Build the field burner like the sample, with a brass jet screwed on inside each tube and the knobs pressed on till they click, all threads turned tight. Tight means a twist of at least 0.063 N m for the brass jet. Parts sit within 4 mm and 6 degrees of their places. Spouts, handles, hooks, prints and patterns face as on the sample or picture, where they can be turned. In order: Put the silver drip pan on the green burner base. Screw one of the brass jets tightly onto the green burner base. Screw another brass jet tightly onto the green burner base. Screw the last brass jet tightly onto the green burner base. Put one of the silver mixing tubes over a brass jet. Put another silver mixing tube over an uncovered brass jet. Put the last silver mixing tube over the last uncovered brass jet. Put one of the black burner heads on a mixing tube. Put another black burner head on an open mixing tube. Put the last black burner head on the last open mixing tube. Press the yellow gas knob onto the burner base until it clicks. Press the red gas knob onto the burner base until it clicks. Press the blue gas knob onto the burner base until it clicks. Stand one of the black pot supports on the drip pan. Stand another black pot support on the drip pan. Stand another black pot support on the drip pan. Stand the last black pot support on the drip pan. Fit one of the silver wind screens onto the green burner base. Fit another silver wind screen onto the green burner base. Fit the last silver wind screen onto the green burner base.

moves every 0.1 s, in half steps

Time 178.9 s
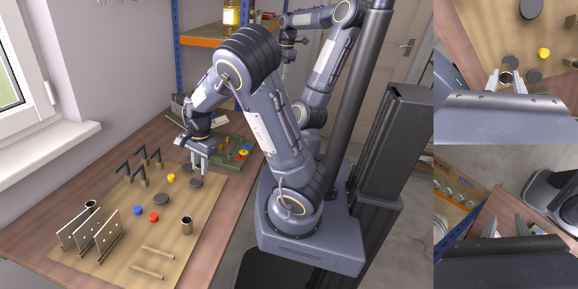C533 R574594540500600500530500404040e603522468 L488635421500600500423500564030e513529362

L517484601500496500500
L516484599500494500500
L519482601502494500500
L518482597502496500500
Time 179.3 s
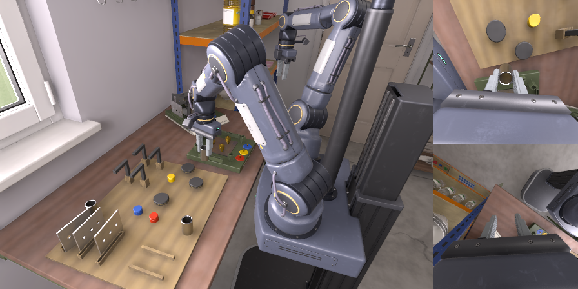C533 R574595540500600500530500404040e603522468 L491632443500600500421500561030e510531377

L518482599502496500500
L516482599500494502500
L516482597500494502500
L516484595502496500500
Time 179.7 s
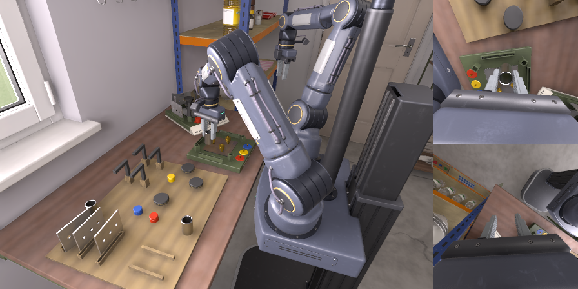C533 R574595540500600500530500404040e603522468 L494628464500600499418500558030e509536393

L516484591502496500500
L513490577502496500500
L510504556502496500500
L507516532
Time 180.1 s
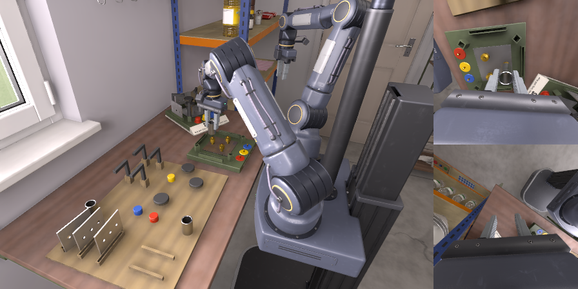C533 R574595540500600500530500404040e603522468 L497628480500600500417500555030e510542406

L505520512500498500500
L502516500
L500508498
hold
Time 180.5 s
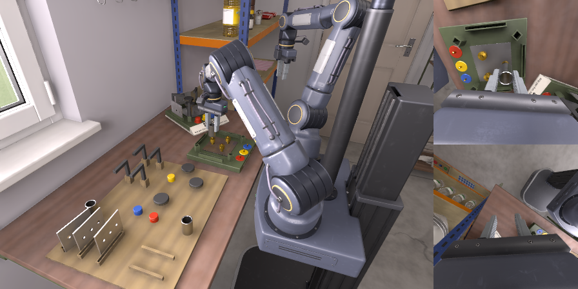C533 R574594540500600500530500404040e603522468 L497631481500600500417500555030e510544409

hold
hold
L502500496
hold
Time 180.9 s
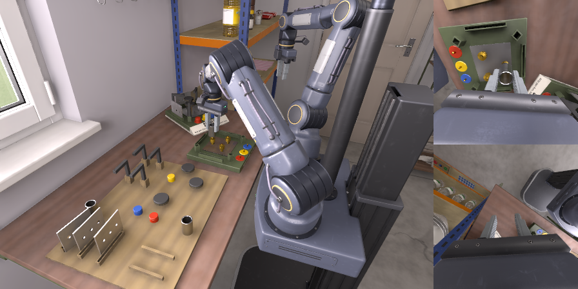C533 R574595540500600500530500404040e603522468 L497631481500600500417500555030e510544409

hold
hold
hold
hold
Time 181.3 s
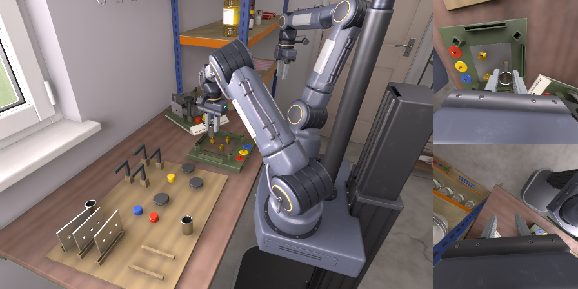C533 R574595540500600500530500404040e603522468 L497631480500600500417500555030e510544409

hold
L502496496
hold
hold
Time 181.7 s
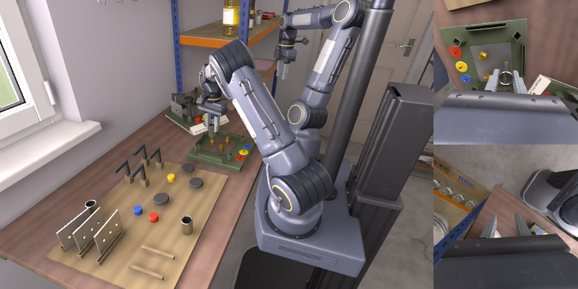C533 R574595540500600500530500404040e603522468 L497631480500600500417500555030e510544408

hold
L502502498
L502506496
L502510496500500502500
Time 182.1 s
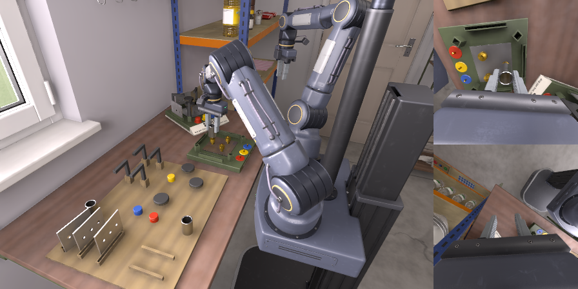C533 R574595540500600500530500404040e603522468 L497632480500600500417500555030e510544409

L502512496
L502518498
L502524498
L500530498
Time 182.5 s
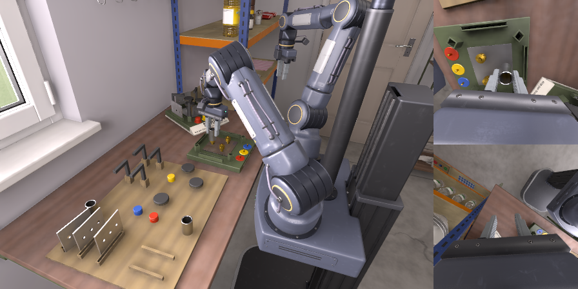C533 R574595540500600500530500404040e603522468 L497637480499600500417500555030e509545410

L500530498
L502524498
L502514498
L502506498
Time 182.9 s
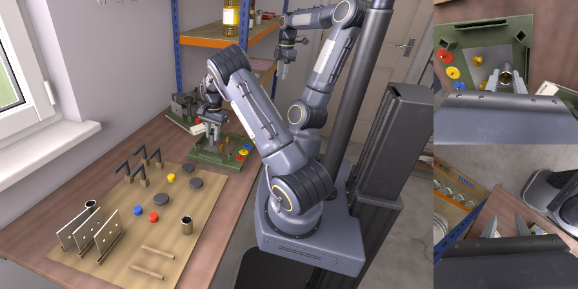C533 R574594540500600500530500404040e603522468 L497641480499600500417500555030e508547411

hold
hold
L502502496500500500510
L502502496500500500509
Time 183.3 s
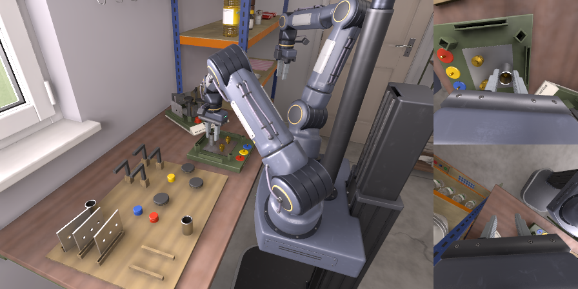C533 R574595540500600500530500404040e603522468 L497641480499600500417500555030e508547411

hold
hold
hold
hold
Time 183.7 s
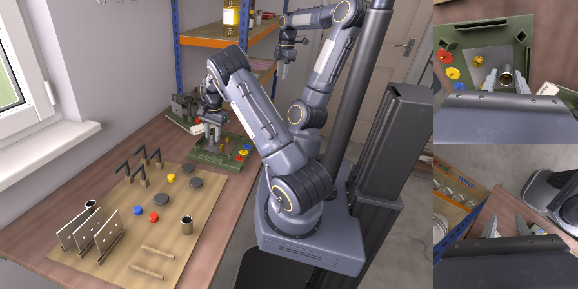C533 R574595540500600500530500404040e603522468 L497642480500600500417500555039e508547411

L500488498
L500472498
L500452492502494500500
L499436482502486500500
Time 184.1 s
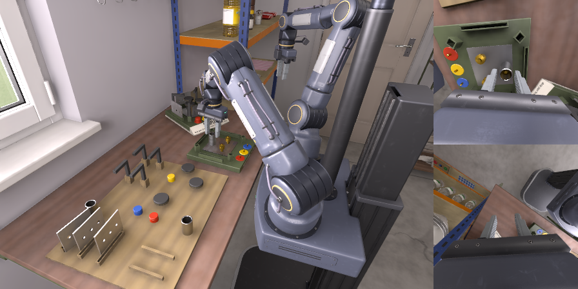C533 R574595540500600500530500404040e603522468 L497635479500600500415499553039e509545409

L496438462500478500500
L493456436500474500500
L488480414500474500500
L484494403500474500500
